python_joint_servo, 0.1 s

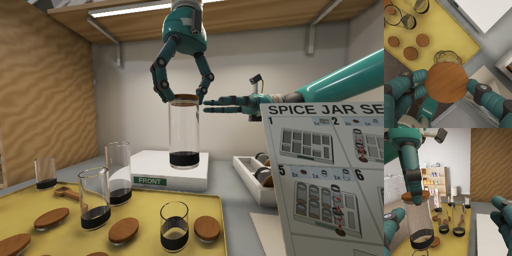R joints 109 82 -101 97 26 58 150, 517 -121 273, 0 100 0, 100 0 0, 120, tips 0 -69 145, 12 68 147, -12 68 146. L joints 135 38 -77 89 -67 95 16, 445 -36 280, -1 3 -100, 40 -92 -3, 51, tips 0 33 144, 12 -35 146, -12 -35 146. Torso joints 395. Base. Camera 188 -13 236, 99 -14 -8, -14 -99 0
right.servo_j([1.899, 1.436, -1.771, 1.697, 0.456, 1.017, 2.613])
right.gripper.move(0.120)
right.move_thumb(0.000, -0.069, 0.145)
right.move_index(0.012, 0.068, 0.147)
right.move_middle(-0.012, 0.068, 0.146)
left.servo_j([2.362, 0.656, -1.352, 1.558, -1.168, 1.665, 0.274])
left.gripper.move(0.051)
left.move_thumb(0.000, 0.033, 0.144)
left.move_index(0.012, -0.035, 0.146)
left.move_middle(-0.012, -0.035, 0.146)
torso.move(0.395)
base.move(0.000, 0.000, 0.000)

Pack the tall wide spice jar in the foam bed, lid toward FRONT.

right.servo_j([1.896, 1.434, -1.773, 1.696, 0.457, 1.018, 2.610])
right.move_thumb(0.000, -0.069, 0.146)
right.move_index(0.012, 0.068, 0.146)
left.servo_j([2.396, 0.538, -1.365, 1.250, -1.190, 1.733, 0.101])
left.gripper.move(0.036)
left.move_thumb(0.000, -0.005, 0.128)
left.move_index(0.012, -0.001, 0.136)
left.move_middle(-0.012, -0.002, 0.136)
